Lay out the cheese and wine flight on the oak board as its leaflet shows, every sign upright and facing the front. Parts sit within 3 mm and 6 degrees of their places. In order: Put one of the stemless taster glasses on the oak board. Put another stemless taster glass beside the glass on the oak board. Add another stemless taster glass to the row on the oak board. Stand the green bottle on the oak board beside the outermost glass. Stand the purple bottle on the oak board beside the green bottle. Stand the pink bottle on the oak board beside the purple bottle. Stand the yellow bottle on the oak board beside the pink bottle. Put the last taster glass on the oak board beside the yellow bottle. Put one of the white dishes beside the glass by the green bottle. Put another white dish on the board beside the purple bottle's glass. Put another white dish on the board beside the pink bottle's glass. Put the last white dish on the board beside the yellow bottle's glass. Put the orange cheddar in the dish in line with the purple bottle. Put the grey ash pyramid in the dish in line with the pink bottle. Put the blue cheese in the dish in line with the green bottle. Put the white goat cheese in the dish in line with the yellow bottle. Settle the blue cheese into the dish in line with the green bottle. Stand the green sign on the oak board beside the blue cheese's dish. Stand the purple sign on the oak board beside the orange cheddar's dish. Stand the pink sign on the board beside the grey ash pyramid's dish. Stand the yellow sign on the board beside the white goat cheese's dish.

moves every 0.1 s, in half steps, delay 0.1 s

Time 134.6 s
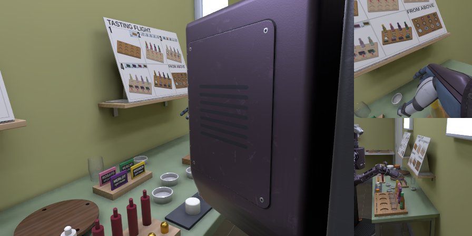C510 R496538454418551474470500595048t513498605i513581606m505536562r492534555l482532549e580547399

R385524466500480500500
R385532466501480498500l500500501
R389538466501480498500
R388540468501480498500
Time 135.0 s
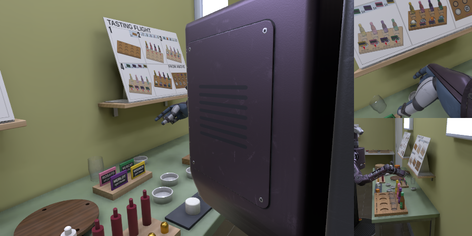C510 R477543448422551464458501591048t513498605i513581606m505536562r492534555l482532550e564548401

R389544466503480499500
R389544466503480499500
R391546467501480498500
R393548468500480500500
